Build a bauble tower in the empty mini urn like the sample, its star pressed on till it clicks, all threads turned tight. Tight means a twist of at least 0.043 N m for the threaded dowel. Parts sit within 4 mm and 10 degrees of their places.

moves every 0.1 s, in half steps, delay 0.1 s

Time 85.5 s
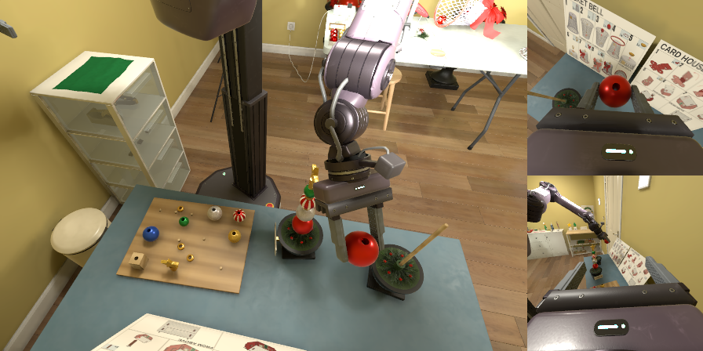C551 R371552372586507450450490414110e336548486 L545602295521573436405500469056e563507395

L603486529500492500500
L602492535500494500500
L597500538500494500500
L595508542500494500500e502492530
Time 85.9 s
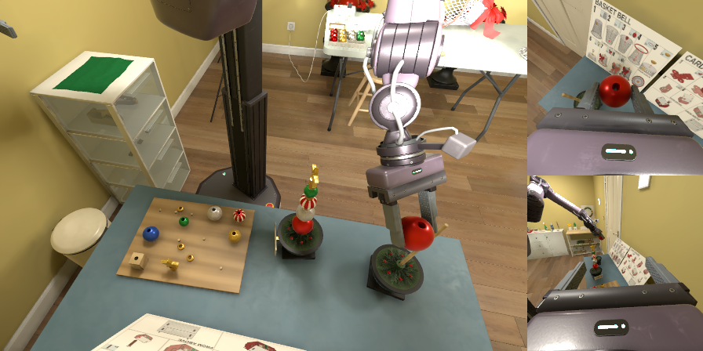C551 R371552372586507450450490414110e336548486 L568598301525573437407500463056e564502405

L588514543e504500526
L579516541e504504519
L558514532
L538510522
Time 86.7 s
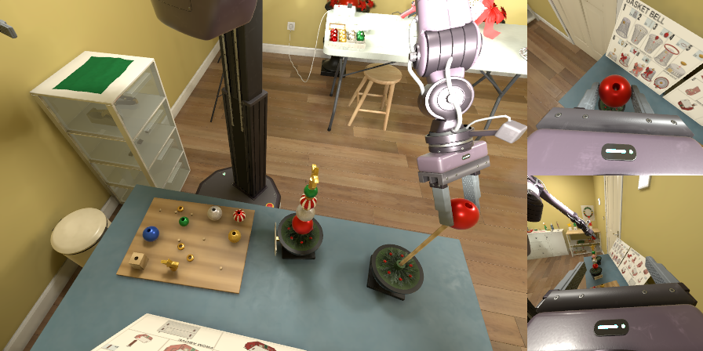C551 R371553372586507450450490414110e336548486 L592603312527573437408500461056e565501412

hold
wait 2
L498498504
hold
hold
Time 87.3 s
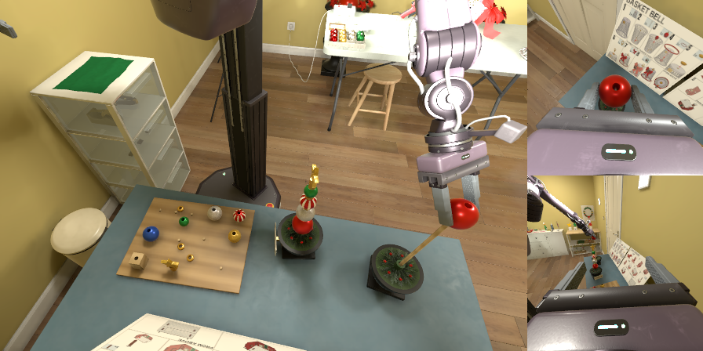C551 R371552372586507450450490414110e336548486 L592603312527573438408500461056e565501412

hold
L501508502
L501520502
L500526503
L500528503
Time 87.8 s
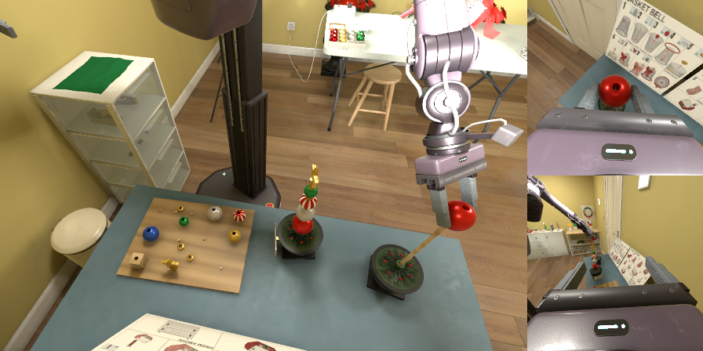C551 R371552373586507450450490414110e336548486 L592605312527573438408500461056e565503410

L500546503
L500566503
L501582504e507548458
L501592504e505556452
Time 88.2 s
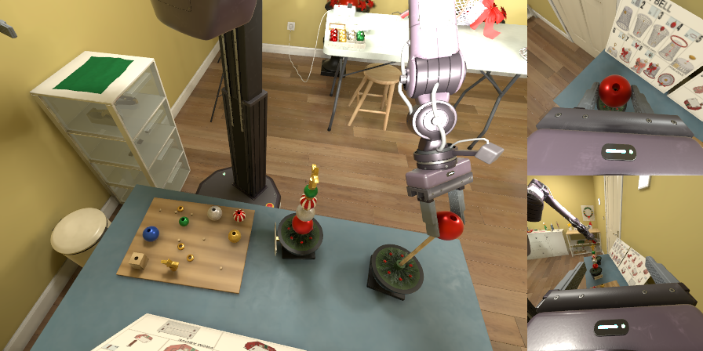C551 R371552373586507450450490414110e336548486 L592616312527573437408500461056e566508405

L500596503e499558444
L501596504
L501594504e477556418
L500590503e458556395
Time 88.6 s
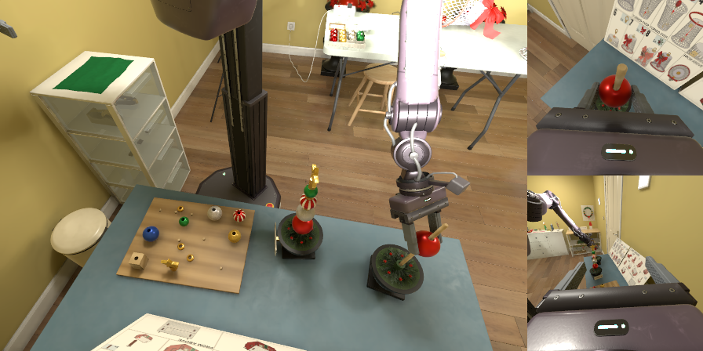C551 R371552372586507450450490414110e336548486 L592638312527573437408500461057e566521393

L500578503e446552396
L500562503e448550419
L499540506
L499524506500498500514
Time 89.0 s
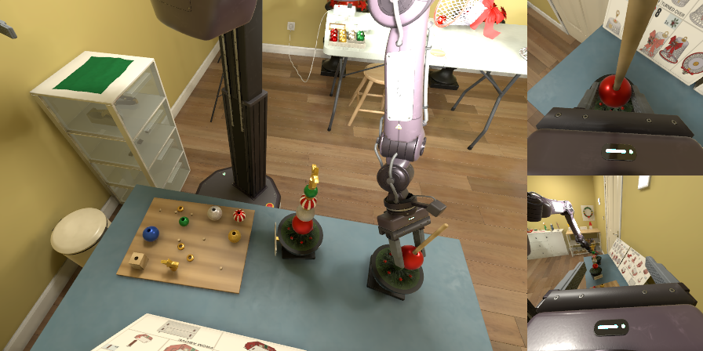C551 R371553372586507450450491414110e336548486 L592655311527573437408500461057e556532372

L502510506
hold
L500498503
hold
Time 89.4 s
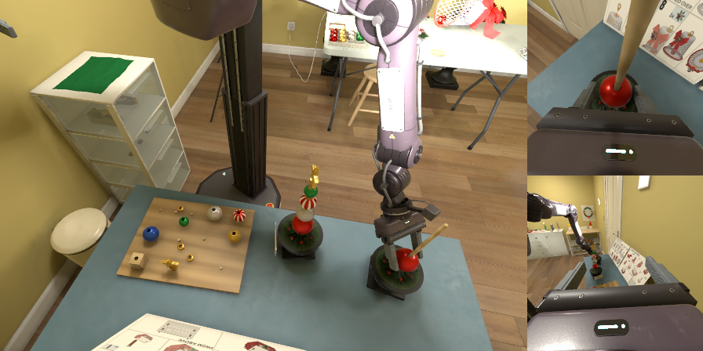C551 R371552373586507450450490414110e336548486 L592659312527573438408500460071e553536369

hold
hold
hold
L495490516
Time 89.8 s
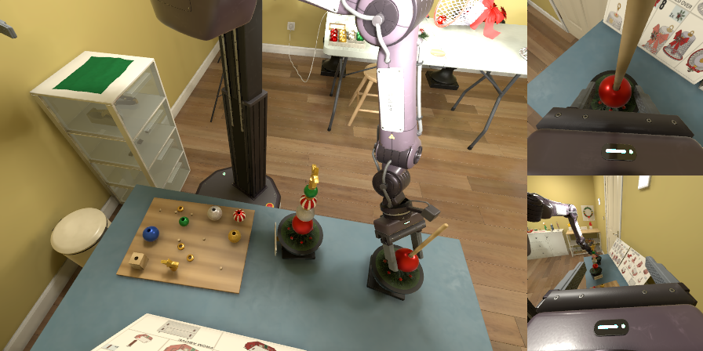C551 R371553372586507450450490414110e336548486 L592659312527573438408500460071e553536369

L487482534
Re499498496 L478474551500502500500e520464525
L467470563500504500500e512462521
L451476568499512498500e504468509
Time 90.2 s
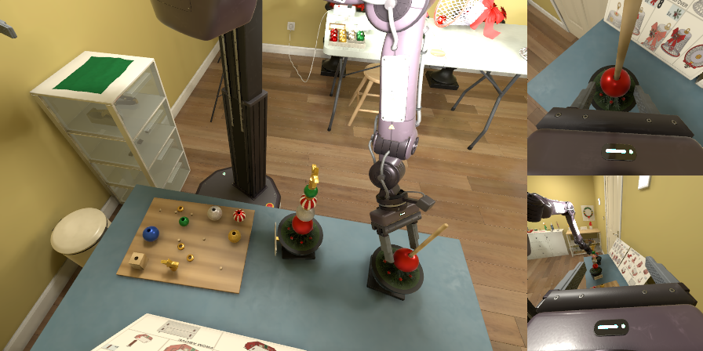C551 R371552372586507450450490414110e336548486 L589656318527574438408500460071e556530373

L431488565498520501500e494486495
L421500565498524501500e489506485
L414508565500528500500e489518485
L412508566500530500500
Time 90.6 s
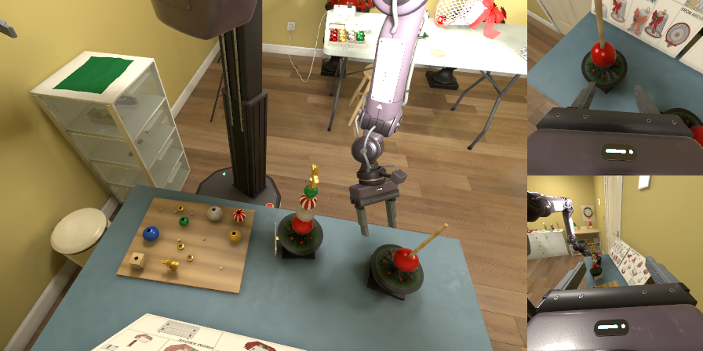C551 R371552373586507450450490414110e336548486 L576653332519573434404500473071e556526373

L412508566498530501500
L411508567498530501500
L409508566500532500500
L406508558500532500500
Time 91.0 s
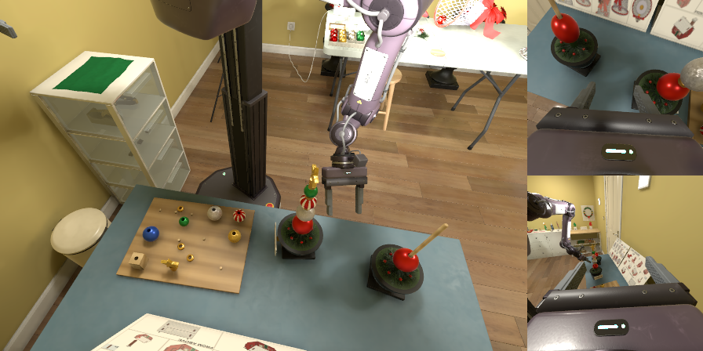C551 R371552372586507450450490414110e336548486 L556655346504573432400500495071e554533370

L399508548498534501461
L395508536498536501500
L392510521500536500500
L391510507500536500500
